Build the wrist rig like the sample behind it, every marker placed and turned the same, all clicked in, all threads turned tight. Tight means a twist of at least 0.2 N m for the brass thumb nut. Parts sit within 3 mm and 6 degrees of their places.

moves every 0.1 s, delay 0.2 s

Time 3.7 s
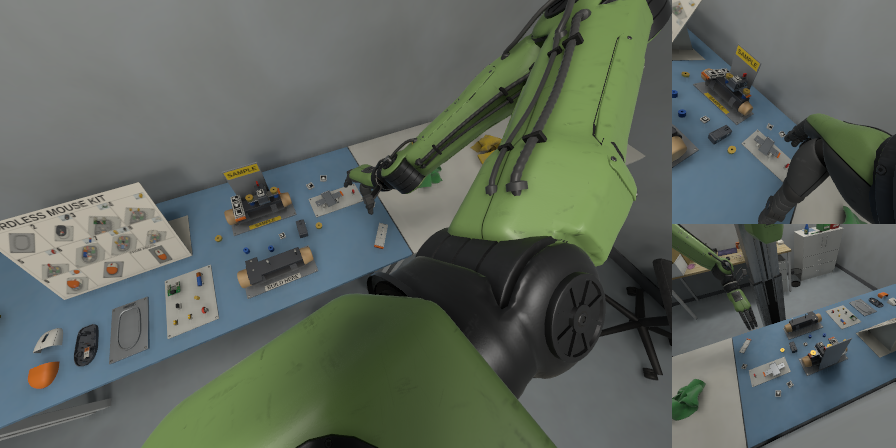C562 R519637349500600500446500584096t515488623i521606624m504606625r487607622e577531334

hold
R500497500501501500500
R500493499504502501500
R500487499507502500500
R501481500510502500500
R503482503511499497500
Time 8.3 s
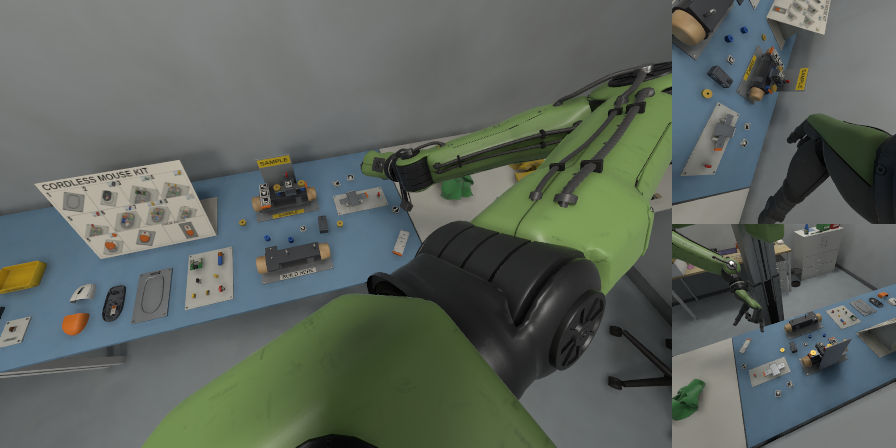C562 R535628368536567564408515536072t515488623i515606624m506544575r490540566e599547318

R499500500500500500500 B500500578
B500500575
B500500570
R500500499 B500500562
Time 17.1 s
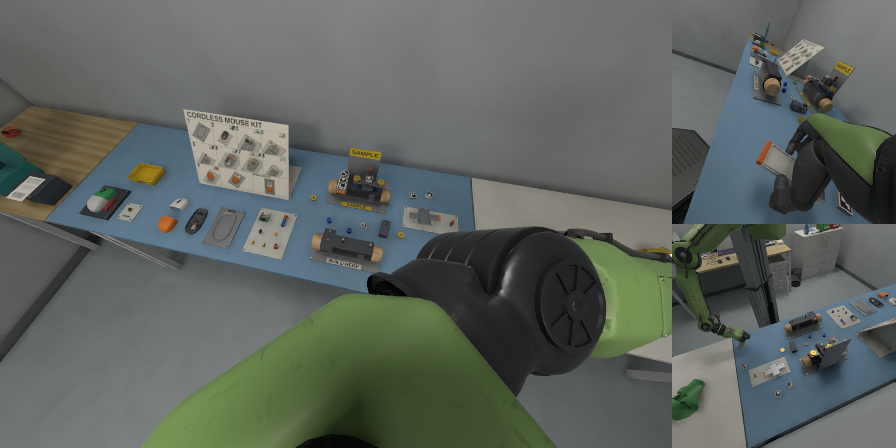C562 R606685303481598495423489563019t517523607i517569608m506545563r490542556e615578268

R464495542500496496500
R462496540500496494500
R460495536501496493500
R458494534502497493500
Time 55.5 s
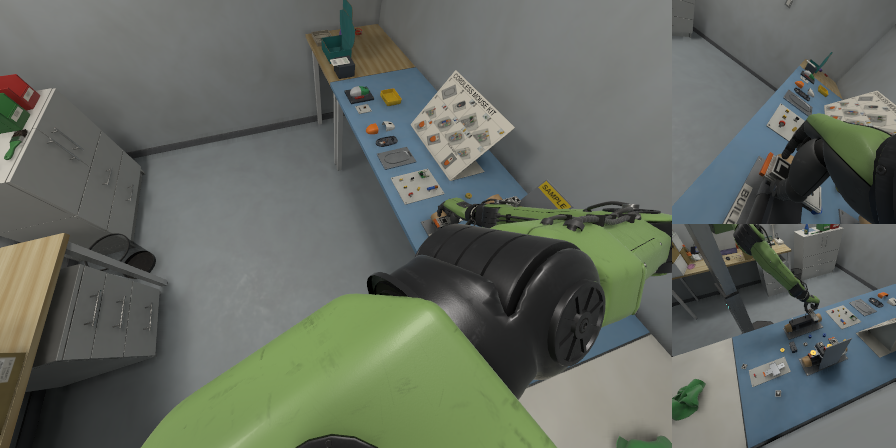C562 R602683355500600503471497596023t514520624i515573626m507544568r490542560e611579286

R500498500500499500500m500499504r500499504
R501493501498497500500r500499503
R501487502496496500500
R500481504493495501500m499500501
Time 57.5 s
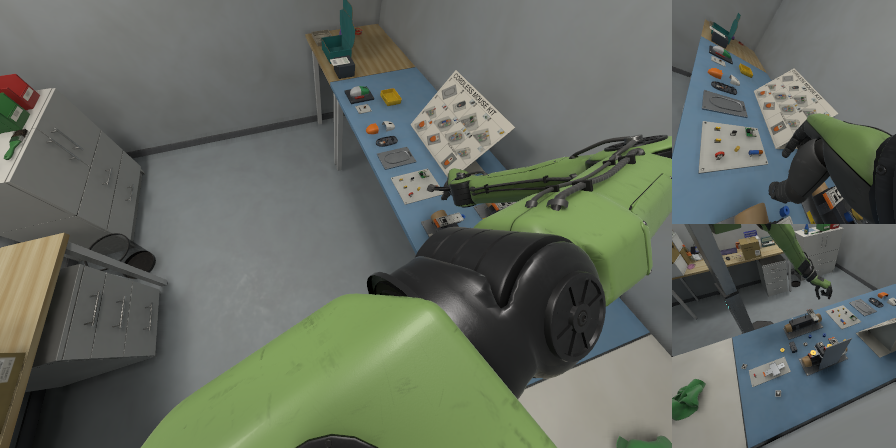C562 R600661374514597518541478588025t515519624i515575626m506543574r490540566e608562304

R499477501513515498500
R499476500513514499500
R499475498514514499500
R499473497514514498500
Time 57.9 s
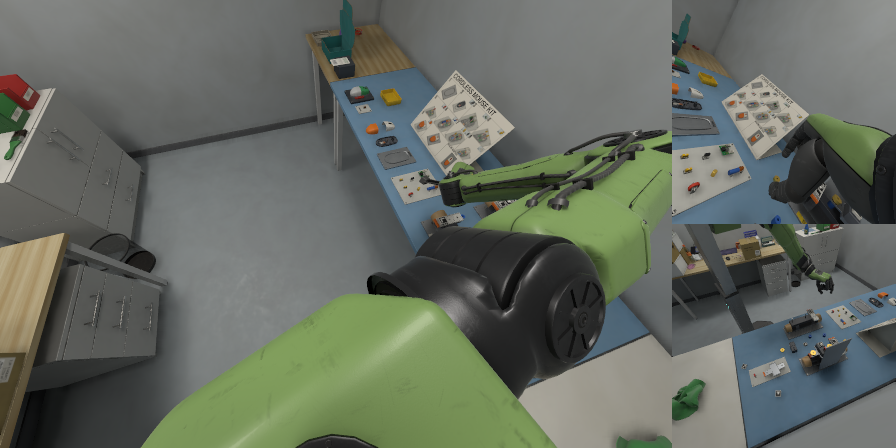C562 R600651375522592532560461570025t515519624i515575626m506543574r490540566e607561306

R499472495514514498500
R499471493515513498500
R498470493515512498500
R498470492515511498500
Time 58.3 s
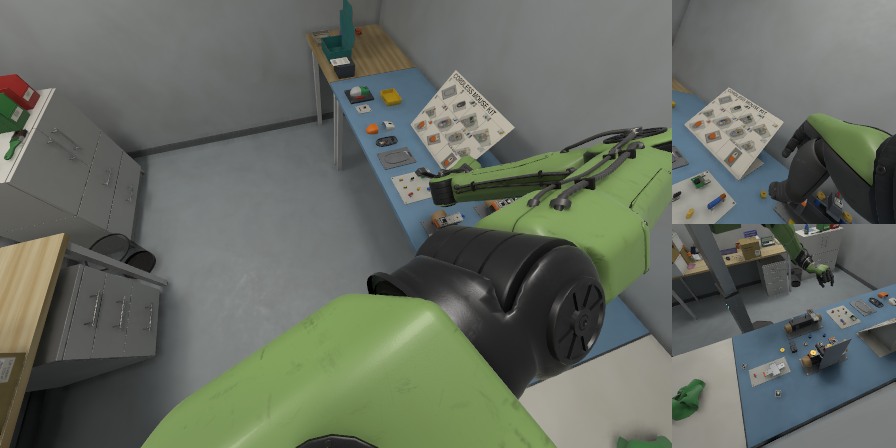C562 R600639374532583545571447547025t515519624i515575626m506543574r490540566e606560307

R498471490515511499500
R499475491513509499500
R499480492510507499500
R499484494508505499500
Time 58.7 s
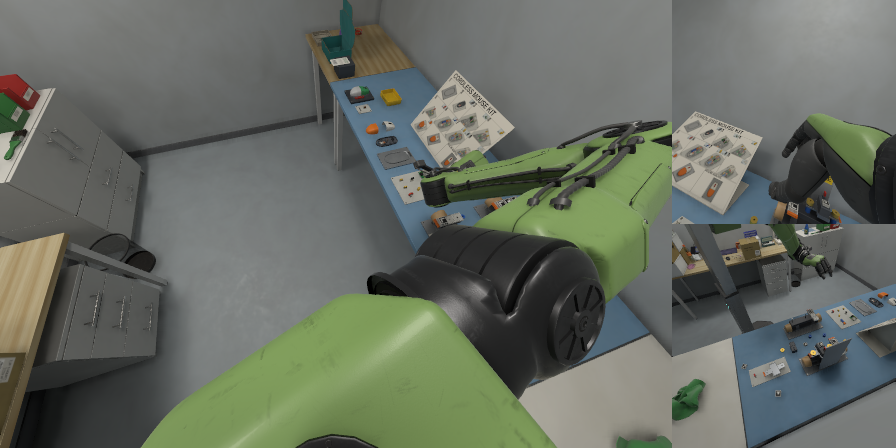C562 R599628371540573555575439526025t515519624i515575626m506543574r490540566e606560308

R499489495506503499500
R500494498
hold
hold
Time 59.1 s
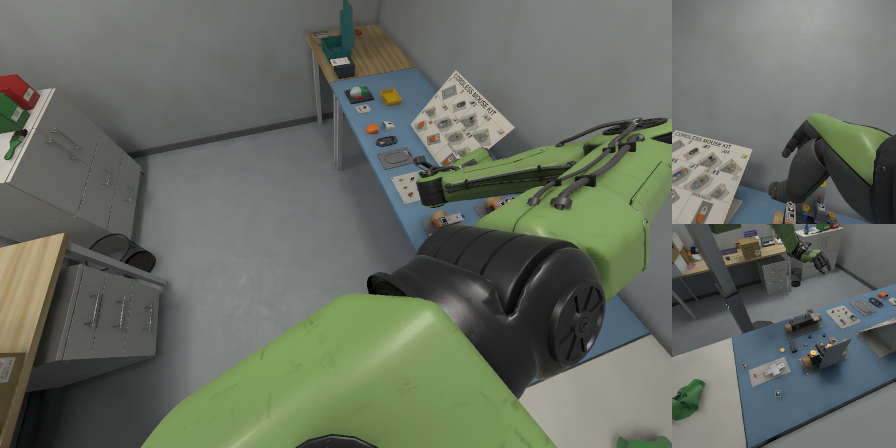C562 R599622369544567560576436515025t515519624i515575626m506543574r490540566e605559309

hold
B500500498
B500500492
B500500482
B500500470
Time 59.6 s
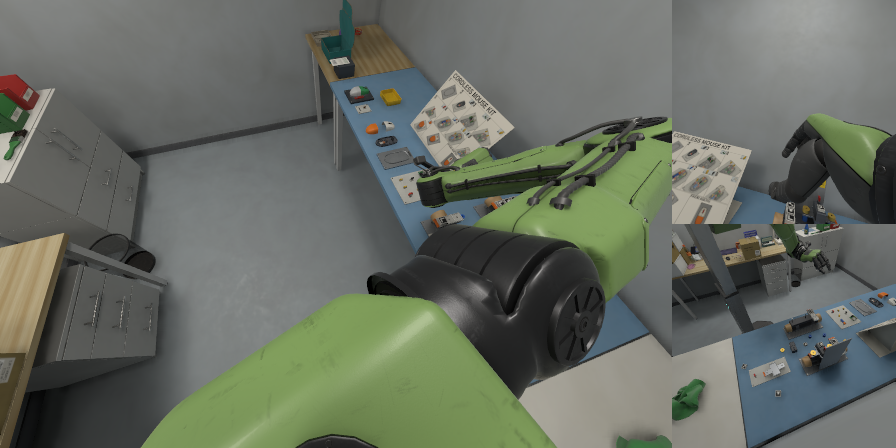C562 R599622369544567560575436515025t515519624i515575626m506543574r490540566e605559309

R501500498 B500500459
B500500449
R501500499500500500500 B500500441
B500500434
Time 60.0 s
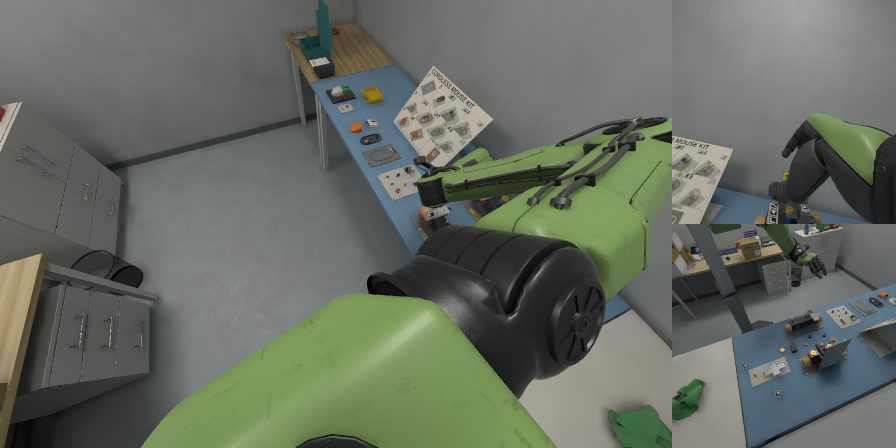C562 R599622368545567560575436515025t515519624i515575626m506543574r490540566e605559309

B500500428
R501500499 B500500423
B500500419
B500500417
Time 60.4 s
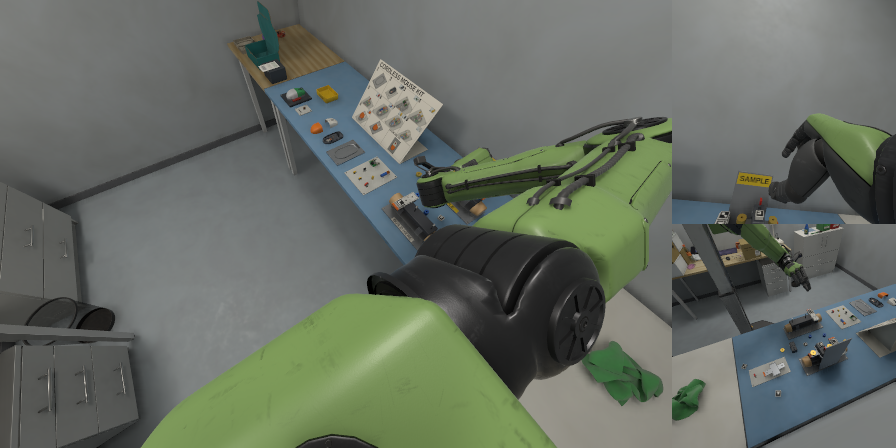C562 R599622368545566560575436515025t515519624i515575626m506543574r490540566e605559309

B500500418
R499499499500501500500 B500500419
B500500420
R499499500500500500500 B500500424
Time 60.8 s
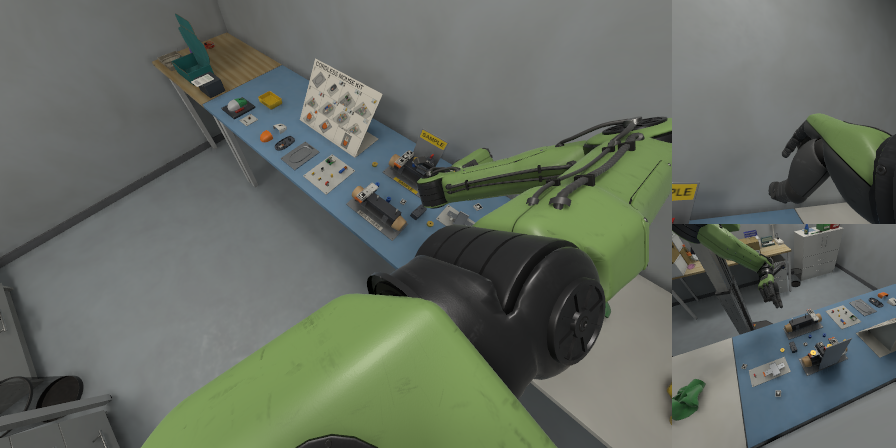C562 R599622368545567560575436515025t515519624i515575626m506543574r490540566e605559308

B500500431
B500500439
B501500447
B501500456
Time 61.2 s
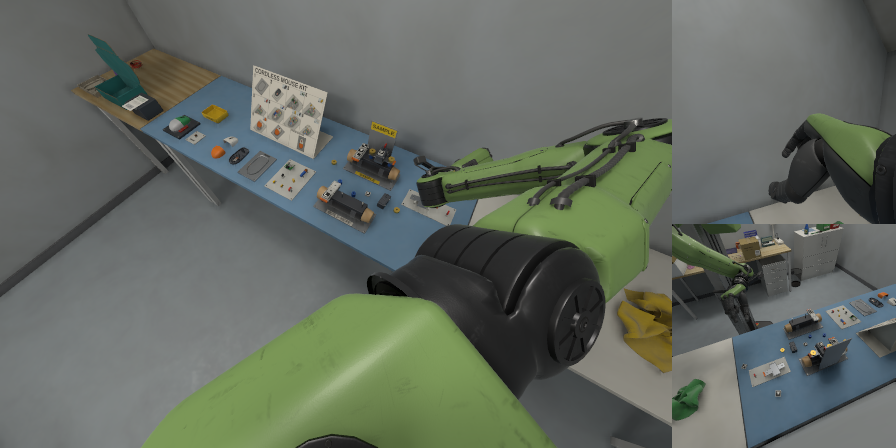C562 R599622369545567560576436515025t515519624i515575626m506543574r490540566e603559311

B500500466
B500500477
R499499500 B500500488
R498499501
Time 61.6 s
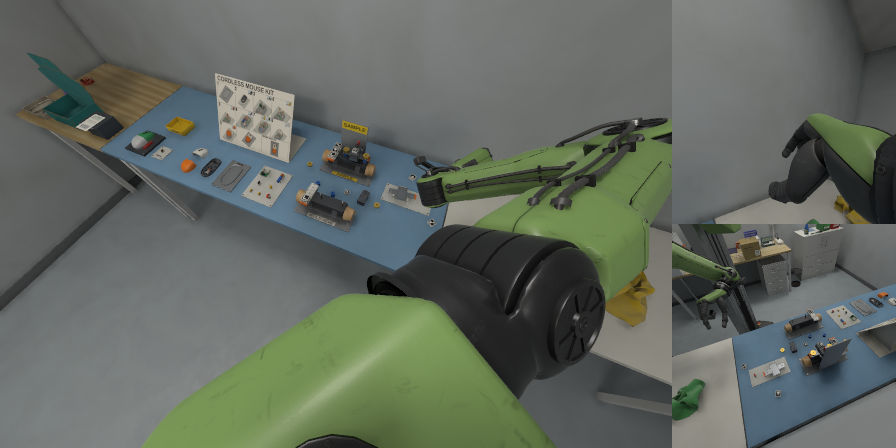C562 R599622369545567560576436515025t515519624i515575626m506543574r490540566e605559309

hold
R499500500
hold
hold
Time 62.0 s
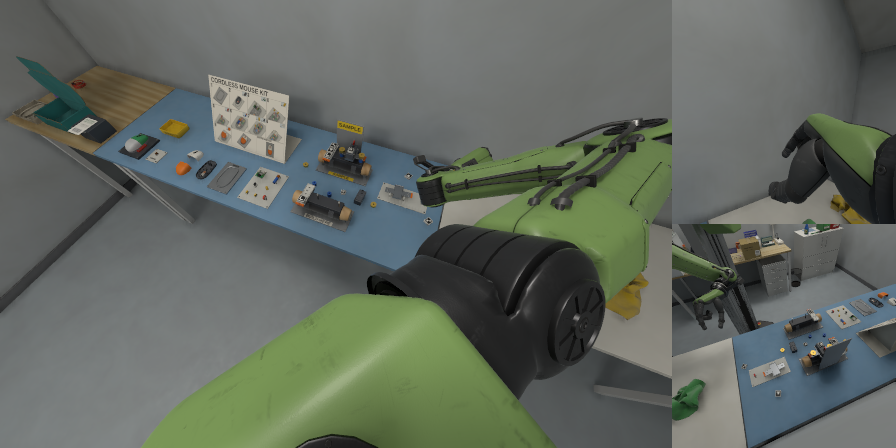C562 R599622369545567560576436515025t515519624i515575626m506543574r490540566e606559308

R501501500
R503506502498500501500
R506512505496500503500
R511522506494501505500
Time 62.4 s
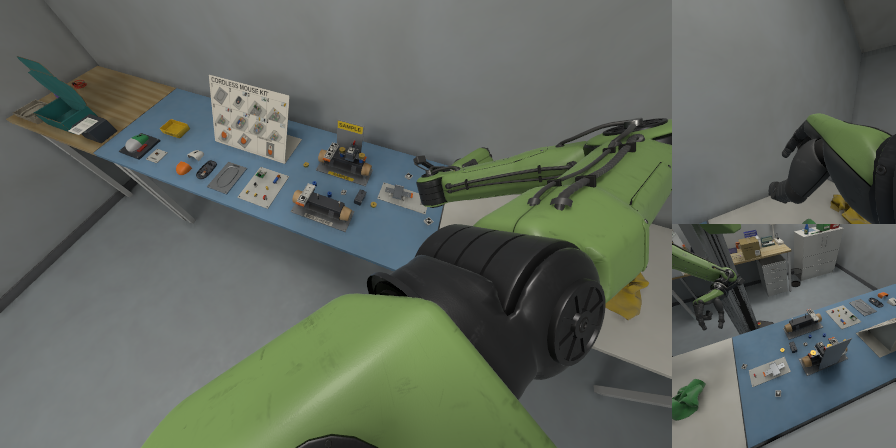C562 R600623369544567559576437515025t515519624i515575626m506543574r490540566e606560308

R515531506492500507500
R517540505489499508500
R516545504488498509500
R513548502489498510500
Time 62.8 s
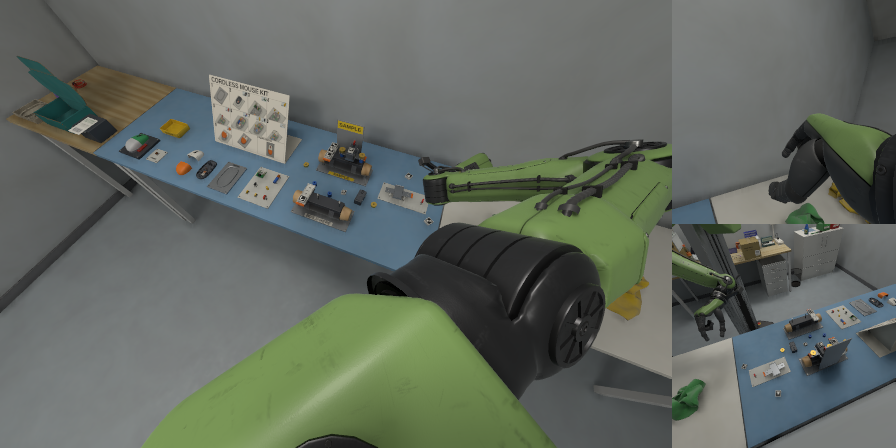C562 R604633371539576552580444521025t515519624i515575626m506543574r490540566e607564304

R511550500489496511500
R507551498490495511500
R504550496491494512500
R499550494492494512500
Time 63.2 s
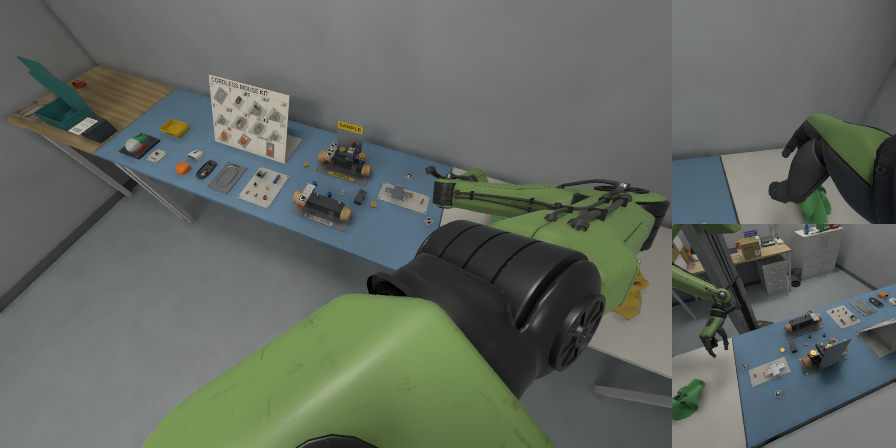C562 R609654371525588540586461532025t515519624i515575626m506543574r490540566e608577295

R496549493493493511500
R492547492494492511500
R490541492495492510500
R489533492497494508500
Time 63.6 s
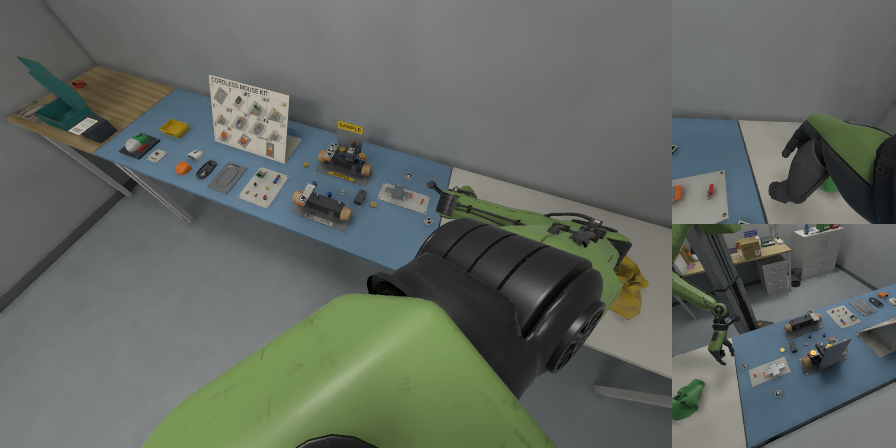C562 R608675369507595530588480544025t515519624i515575626m506543574r490540566e605590287

R490525493498495506500
R492519495498496504500
R494515496499497503500
R495511497499498503500
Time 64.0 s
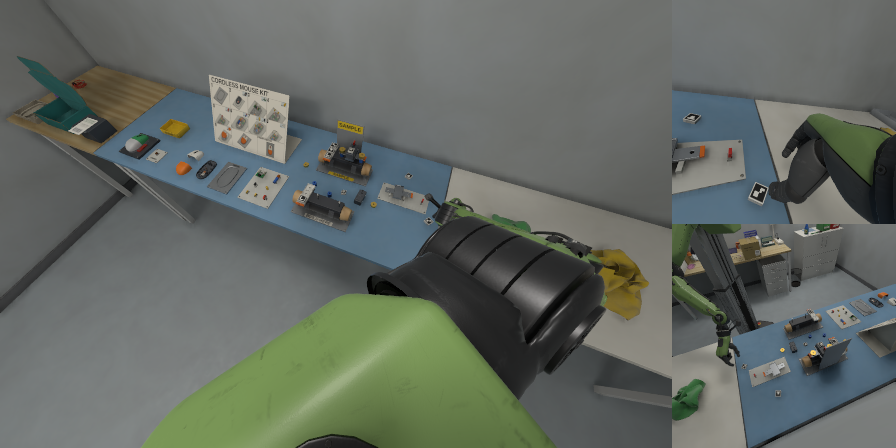C562 R603688365494596526585491552025t515519624i515575626m506543574r490540566e601599283

R496508497
R497504499500499501500
hold
hold
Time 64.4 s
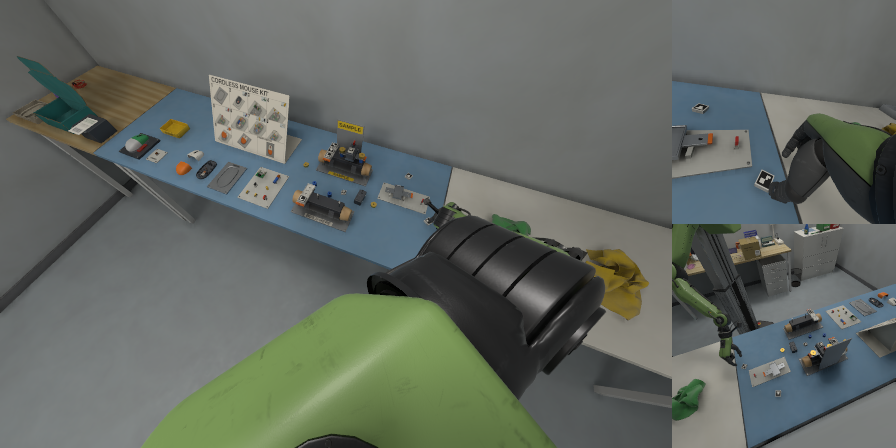C562 R601693364490596525584495554025t515519624i515575626m506543574r490540566e598603281

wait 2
R501505501
R502512504499501501500
R502520507
R501524508499501501500
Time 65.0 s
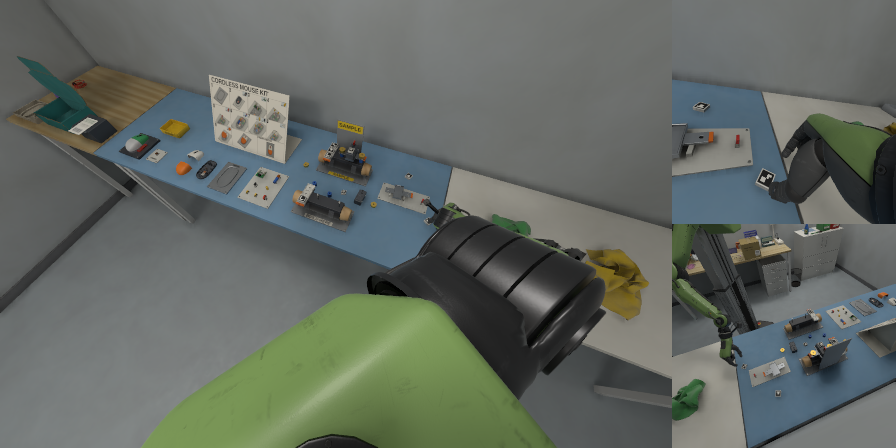C562 R602694365490596524584495555025t515519624i515575626m506543574r490540566e598603281

R499523506498501501500
R497518504499501501500
R498512503499501501500
R499509502
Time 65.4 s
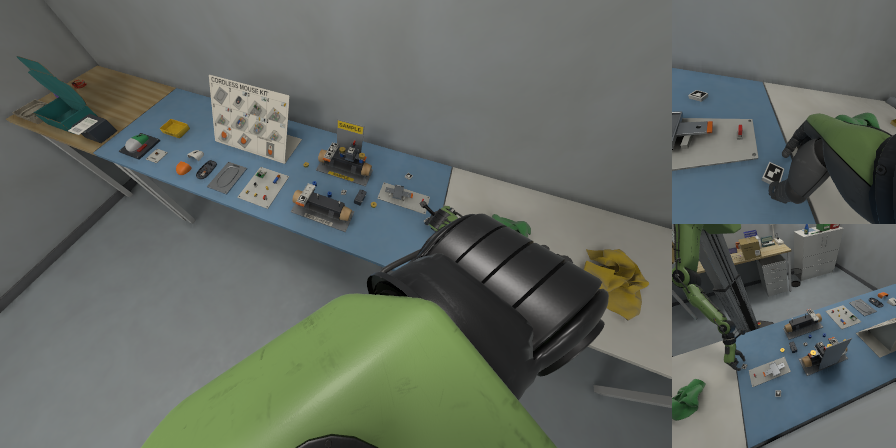C562 R601704367488597522585499553025t515519624i515575626m506543574r490540566e587612285

R499507501
R499505501500501500500
R500502501500501500500
hold
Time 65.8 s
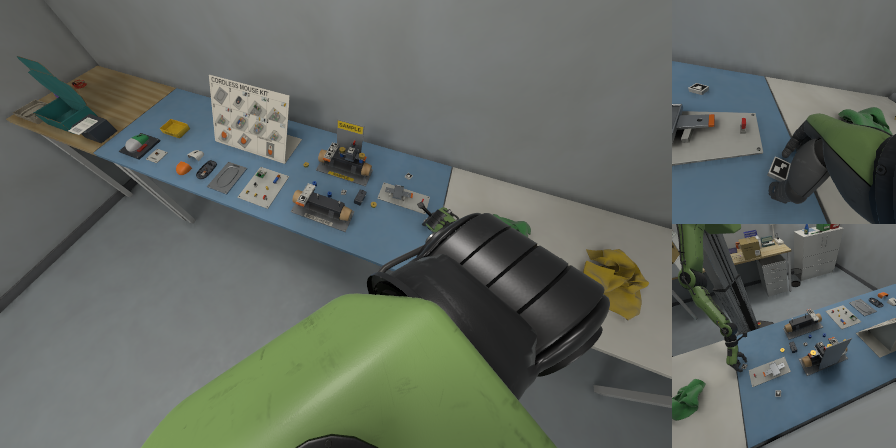C562 R601708368487597521585500552025t515519624i515575626m506543574r490540566e584614287

hold
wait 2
Rt500508500i500491500
Rt500512500i501487500
Rt500511500i501487500
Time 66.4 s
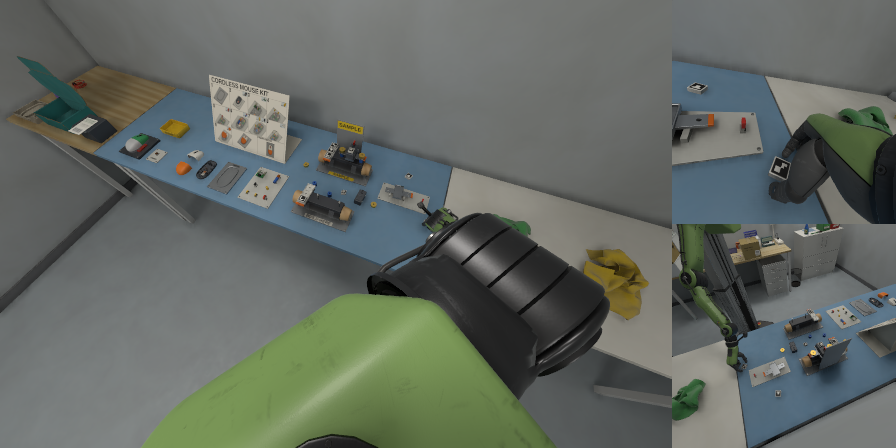C562 R601708368487597521585500552025t515519624i515575626m506543574r490540566e583615288

hold
Rt500503499i500494498
Rt501511496i502486495m500500497r500500498
Rt502518494i503480493r500500497
